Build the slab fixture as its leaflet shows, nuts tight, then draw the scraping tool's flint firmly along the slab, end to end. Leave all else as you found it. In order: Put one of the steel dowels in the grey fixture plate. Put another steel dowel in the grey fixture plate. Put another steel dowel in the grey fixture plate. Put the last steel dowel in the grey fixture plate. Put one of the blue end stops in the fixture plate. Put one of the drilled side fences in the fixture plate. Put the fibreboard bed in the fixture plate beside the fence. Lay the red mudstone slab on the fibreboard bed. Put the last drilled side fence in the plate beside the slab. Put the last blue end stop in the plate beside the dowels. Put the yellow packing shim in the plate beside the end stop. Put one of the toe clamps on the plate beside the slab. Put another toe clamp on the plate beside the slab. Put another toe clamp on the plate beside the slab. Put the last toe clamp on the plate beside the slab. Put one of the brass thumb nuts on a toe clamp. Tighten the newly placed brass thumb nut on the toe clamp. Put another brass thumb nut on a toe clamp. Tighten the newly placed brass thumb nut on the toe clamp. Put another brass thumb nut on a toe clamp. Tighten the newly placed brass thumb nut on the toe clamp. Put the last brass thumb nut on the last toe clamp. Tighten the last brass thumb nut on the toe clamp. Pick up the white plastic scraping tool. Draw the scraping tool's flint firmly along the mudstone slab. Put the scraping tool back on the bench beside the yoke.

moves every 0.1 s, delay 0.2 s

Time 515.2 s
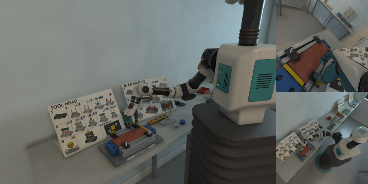C520 R485639490500600499440500420035t524522624i524573626m506573625r490540566l479539560e575598519

R498500517t489495500
R505501515t491491501
R511500512t493488501
R514499504t497489501
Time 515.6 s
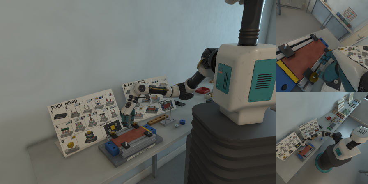C520 R481638493500600499440499420026t516532622i524573626m506573625r490540566l479539560e573597520

R515498498t501491501
R513498497t505498501
R511500502t506501501
R508501505t505503500
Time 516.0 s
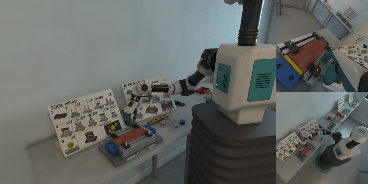C520 R486639497500600500440500420039t509519624i524573626m506573625r490540566l479539560e578592526

R504500504
Rt501502500
hold
hold
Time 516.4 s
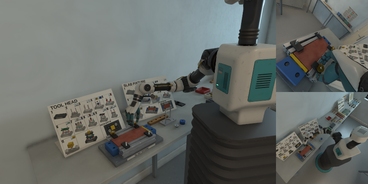C520 R489639498500600500440500420037t515520624i524573626m506573625r490540566l479539560e581589530

Rt500505500i500494500m500495500
hold
R500499499t500505500i500493500m500495500
Rt500504500i500493500m500495500
Rt500504500i500493500m500495500
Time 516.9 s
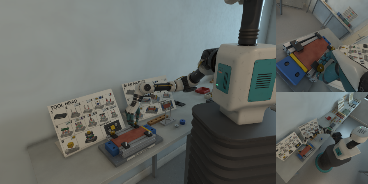C520 R489639498500600500440500420029t515524624i524568626m506569625r490540566l479539560e581588530

Rt500504500i500493500m500495500
R500499499t500501500i499497499m500499500
Rt501515495i498491496m500494497r500501498l500500499
R500500499500501500500t503529489i497485494m499488494r500500497l500500497
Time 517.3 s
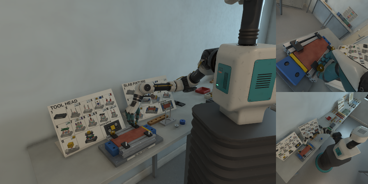C520 R489639498500600500440500420021t515527625i525562627m506564626r490540566l479539560e581589530

R500499499500507500500t504538483i497480492m499483492
R500498499500514500500t503536484r500500497l501500497
R500498499501518500500i496480492r500500497l501500497
R500498499501519500500m499483492
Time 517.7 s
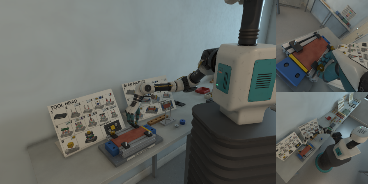C520 R489639498500600500433500426017t515530624i526561625m506563625r491540563l479539557e582588531

R499498499500519500500t506535484i495482493m499482492r499500497l500500498
R499498500500519500500r499500497l500500498
R499499500500519500500
R499499500501520500500t509536484m497481491r500501498l500501498
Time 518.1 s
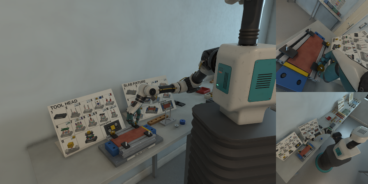C520 R489639498500600500418500443017t512530624i525559625m508564625r490540560l479539554e586590530

R500499500501520500500
R500499500501519500500
R499499500501514500500t510536484r500501499l500501499
R499499501501510500500
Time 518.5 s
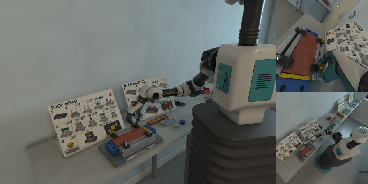C520 R489639498500600500405500469017t512530624i525560625m506564625r490541558l479540552e590596524

R500499499500500500500
Rt510536483r500501499l500501499
hold
hold
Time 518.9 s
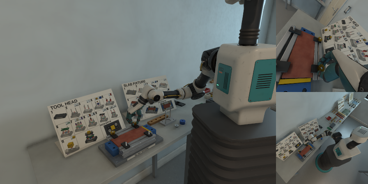C520 R489639498499600500404499474017t513530624i525560625m506564625r490541557l478541551e591598522

Ri495482492r499501499
hold
R500499500500503499500
R500499501501508499500
R500499502501512499500
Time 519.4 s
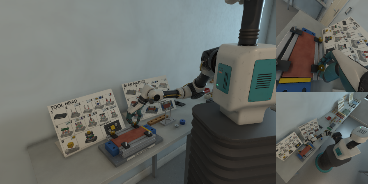C520 R489639498499600500404499473017t514530624i523560625m505564625r490542556l478542551e591597523

R500499501501514500500
R500499501501514500500
R500499501501513499500
R500499502501513499500
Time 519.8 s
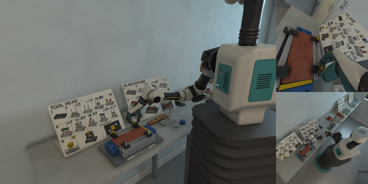C520 R489639497499600500401499490017t514530624i523560625m505564625r490542556l478542551e591602517

R500499502501514499500
R500499502501511500500
hold
R501499502
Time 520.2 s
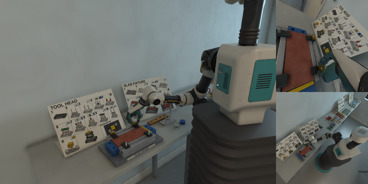C520 R489639497500600500400500506017t513530624i523559625m506564625r490542556l478542551e591607511

hold
hold
R500499499500500500500t511535483m500480490r500501500
hold
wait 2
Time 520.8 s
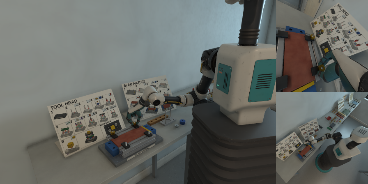C520 R489639497499600500400499506017t513530624i523559625m506565625r490543556l478542551e591607510

hold
R500499498500500500500
hold
Rt511536483i497483493m497480490
hold
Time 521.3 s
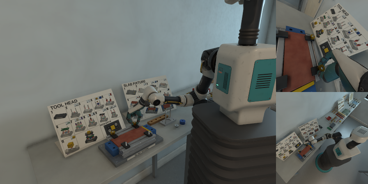C520 R489639497499600500400499506017t514530624i523559625m508564625r490543556l478542551e591607510

Rt511534485i497484494
Rt506517494i499492497m499490496
Rt499500500i501500500m501500500
Rt500498500i500502500m501502500
Rt500496500i499505500m501504500
Rt501491500i500512500m500509500r500498502l500499502
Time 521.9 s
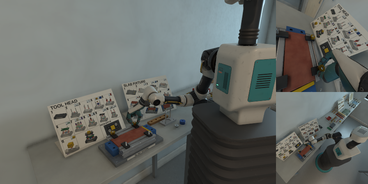C520 R489639497499600499400499506018t514529624i524560625m508565625r490543556l478542551e591607510

Rt501492500i500513500m499510500r500499504l500499503
Rt501495500i500508500m498504500r500498507l501498506
Rt501500500i500502500m498499500l501499503
Rr500500504
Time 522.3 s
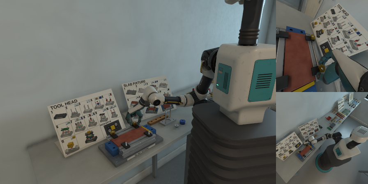C520 R489639497499600499400499506038t514521624i524572625m508575625r490542559l478541553e591607510

R500498499r500500502l500500502
Rr500500502
Rr500500502
Rr500500502l500500502
R499496499t500499500r500499501
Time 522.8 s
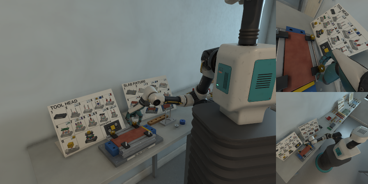C520 R489639497499600499400499506036t515521624i524573625m506573625r490541564l478540557e591607510

R499484500501501499500r500499501
R498470499501500499500l501499501
R496460494501498500500
R494458488501495501500
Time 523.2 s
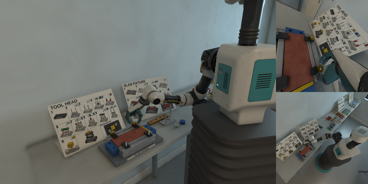C520 R489636498500600500400500507037t515521624i524573625m506573625r490540566l478540559e591607511

R492459483501493502500
R491464483502493502500
R494478488
hold
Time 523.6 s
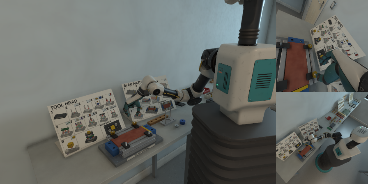C520 R487620493498600501400498500037t515520624i524573625m506573625r490540566l479539560e584604514

hold
hold
B501501498
B506505488
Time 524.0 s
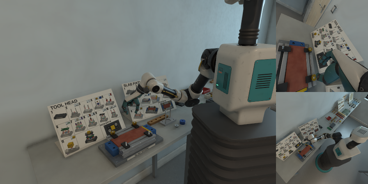C520 R486616491497600502400497498037t515520624i524573625m506573625r490540566l479539560e580605511

B515511471
B525518454
B532522443
B535524438
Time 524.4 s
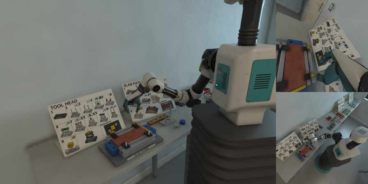C520 R487616495497600502400497503037t515520624i524573625m506573625r490540566l479539560e581605509

B532523441
B526519452
B517512468
hold
